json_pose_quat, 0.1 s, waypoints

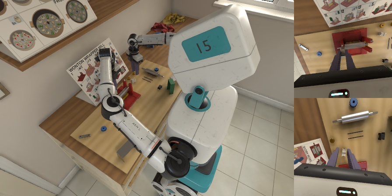R 589 -307 956, 0 0 -100, -94 33 0, 34. L 555 -24 1031, 0 0 -100, -1 -100 0, 18. Base. Camera 32 453 1773, 33 -55 -77, -86 -52 0
{"right": {"position": [0.589, -0.307, 0.956], "rotation": [0.001, 0.578, -0.816, 0.002], "gripper": 0.034}, "left": {"position": [0.555, -0.024, 1.031], "rotation": [0.000, 1.000, -0.004, 0.000], "gripper": 0.018}, "base": [0.000, 0.000, 0.000]}

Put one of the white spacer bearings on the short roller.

{"right": {"rotation": [0.001, 0.580, -0.815, 0.001]}, "left": {"position": [0.555, -0.024, 1.025], "rotation": [0.001, 1.000, -0.004, 0.001], "gripper": 0.010}}
